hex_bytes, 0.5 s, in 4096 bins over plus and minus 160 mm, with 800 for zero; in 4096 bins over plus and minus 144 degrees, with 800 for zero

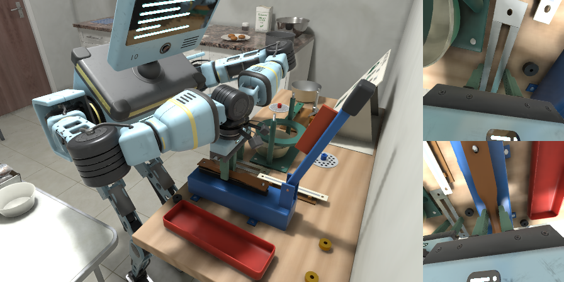R 39 493 629, 0 100 0, -51 0 -86, 23. L 78 572 788, 1 100 0, -51 0 -86, 43. Base. Camera 1434, -1 53 85, 100 1 0

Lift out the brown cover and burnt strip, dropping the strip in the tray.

8017FB71C800800800D0D800800800800800800A4B800800800
